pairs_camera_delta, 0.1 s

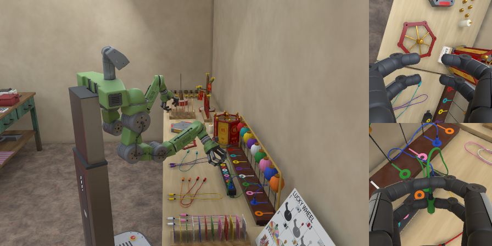R 215 230 1875, 54 78 -31, -73 25 -64, 0, tips 18 -5 129, 18 3 130, -18 11 129, -18 -11 129. L -89 -114 2402, 34 67 66, 80 -58 17, 28, tips 18 22 131, 18 -22 131, -18 -22 131, -18 22 131. Base. Camera 1019, 0 -94 -34

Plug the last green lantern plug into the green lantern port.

R: position x=+62 y=+9 z=-20 rotation rx=-10.8 ry=+0.3 rz=-15.1 thumb thumb_x=+1 thumb_y=+21 thumb_z=-18 index index_x=+0 index_y=-31 index_z=-31 middle middle_x=+0 middle_y=-32 middle_z=-29 ring ring_x=+0 ring_y=+32 ring_z=-28 | L: position x=+0 y=+0 z=+0 rotation rx=+0.1 ry=+0.1 rz=+0.1 grip=+1 thumb thumb_x=+0 thumb_y=+0 thumb_z=+0 index index_x=+0 index_y=+0 index_z=+0 middle middle_x=+0 middle_y=+0 middle_z=+0 ring ring_x=+0 ring_y=+0 ring_z=+0 | base forward=+0 left=+0 turn_left=+0.0
